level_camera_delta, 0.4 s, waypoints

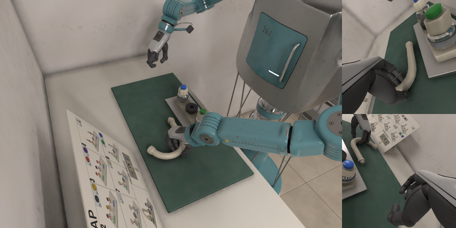R -37 542 836, 0 100 0, -67 0 -74, 16, tips 17 25 106, 17 68 108, 7 43 74. L 47 654 494, 0 100 0, 78 0 -63, 21, tips 15 -27 124, 24 -63 125, 6 -62 126. Base. Camera 1480, 2 70 71, 100 -3 0

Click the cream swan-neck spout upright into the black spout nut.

R500500500500500500499t500500500i500500500m500500500 L500497500500500500482t503473490i498514496m499510495 B500500500
